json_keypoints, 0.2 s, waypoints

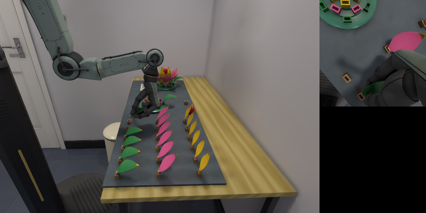R 318 -194 95, -74 20 -64, 58 -28 -76, 0, tips 20 48 148, 31 65 150, 8 63 150, -13 50 68. Base. Camera -52 -815 509, 56 68 -47, 77 -64 0
{"arm": {"points": [407.4, -218.3, 171.4, 312.7, -191.1, 102.2, 324.3, -196.7, 87.0], "thumb": [19.7, 47.8, 148.5], "index": [30.9, 64.9, 150.1], "middle": [8.1, 63.4, 150.0], "ring": [-13.3, 50.5, 68.1]}, "base": [0.0, 0.0, 0.000]}

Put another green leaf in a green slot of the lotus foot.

{"arm": {"points": [457.0, -193.6, 180.6, 360.3, -179.8, 110.2, 373.0, -183.7, 95.0], "thumb": [19.9, 54.7, 146.5], "index": [30.2, 61.7, 149.0], "middle": [7.6, 59.5, 148.2], "ring": [-13.3, 52.3, 67.5]}}
